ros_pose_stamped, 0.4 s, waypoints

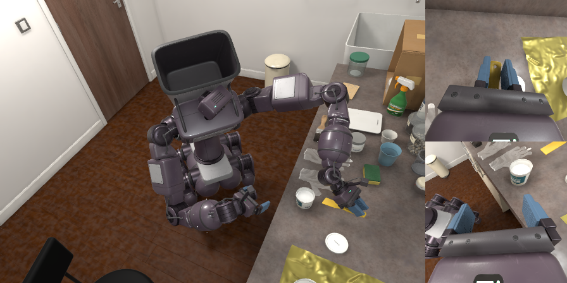R 634 72 148, -33 86 -38, 94 35 -1, 94. L 832 416 146, 75 40 -53, 49 -87 4, 23. Camera 1272 -186 1205, -69 12 -71, 30 95 -12
right_pose: {position: {x: 0.6336, y: 0.0724, z: 0.1483}, orientation: {x: -0.476, y: -0.682, z: -0.314, w: 0.459}}
right_gripper: {position: 0.0939}
left_pose: {position: {x: 0.8324, y: 0.4159, z: 0.1458}, orientation: {x: -0.841, y: -0.234, z: -0.476, w: 0.106}}
left_gripper: {position: 0.0235}

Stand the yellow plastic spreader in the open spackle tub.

right_pose: {position: {x: 0.6335, y: 0.0727, z: 0.1481}, orientation: {x: -0.476, y: -0.682, z: -0.314, w: 0.458}}
left_pose: {position: {x: 0.7832, y: 0.3490, z: 0.2138}, orientation: {x: -0.750, y: -0.117, z: -0.647, w: 0.073}}
left_gripper: {position: 0.0000}
